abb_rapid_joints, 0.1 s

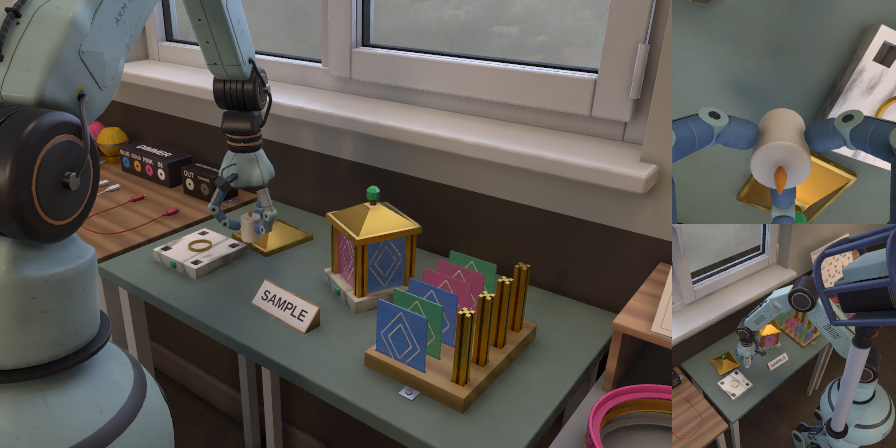R joints -25 38 101 -6 34 -53, 443 218 80, 0 0 -100, 12 99 0, 33, tips 0 -27 132, 21 12 132, -21 11 132. Torso joints 277. Base. Camera -244 -576 547, 69 60 -41, 65 -76 -1
MoveAbsJ [-25.0,38.3,100.9,-5.9,33.7,-53.3], vmax, fine, tool0;
g_MoveTo 33.3;
Set_thumb [0.0,-26.7,132.4];
Set_index [20.6,11.6,132.3];
Set_middle [-20.8,11.4,132.0];
Set_torso [276.7];
Set_base [0.0,0.0,0.0];

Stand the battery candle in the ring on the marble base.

MoveAbsJ [-30.9,39.1,99.0,-6.5,35.5,-47.0], vmax, fine, tool0;
g_MoveTo 30.6;
Set_thumb [0.0,-26.3,131.6];
Set_index [18.6,10.6,131.3];
Set_middle [-20.4,11.1,132.0];
